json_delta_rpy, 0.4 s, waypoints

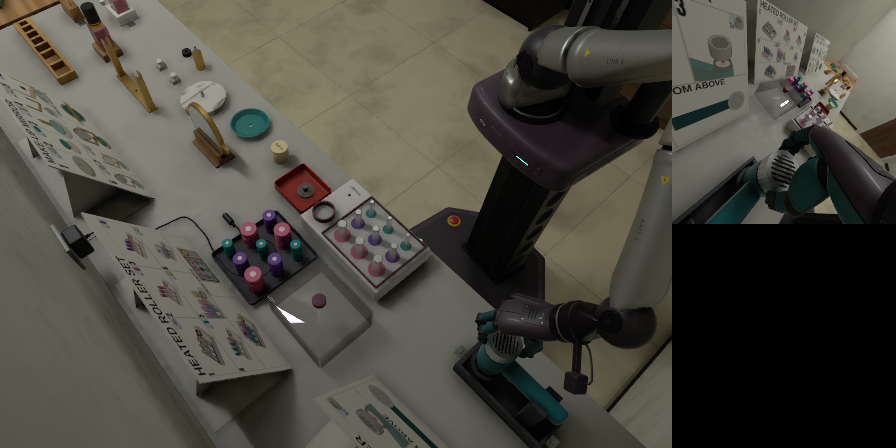R 399 338 179, 1 0 -100, 48 -87 0, 52, tips 16 12 125, 24 78 126, 7 78 125, -10 43 56, -22 42 51. Base. Camera 799 441 1067, -27 -45 -85, -84 54 -2

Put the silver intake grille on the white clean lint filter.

{"arm": {"position": {"x": 0.4, "y": 2.4, "z": -0.8}, "rotation": {"roll": -0.1, "pitch": 0.6, "yaw": -29.2}, "grip": 0.52, "thumb": {"thumb_x": 0.0, "thumb_y": -1.4, "thumb_z": 0.0}, "index": {"index_x": 0.0, "index_y": 0.7, "index_z": 0.1}, "middle": {"middle_x": 0.0, "middle_y": 0.6, "middle_z": 0.0}, "ring": {"ring_x": -0.2, "ring_y": 0.3, "ring_z": 0.1}, "little": {"little_x": 0.4, "little_y": 0.0, "little_z": 0.1}}, "base": {"forward": -0.2, "left": -0.2, "turn_left": 0.0}}
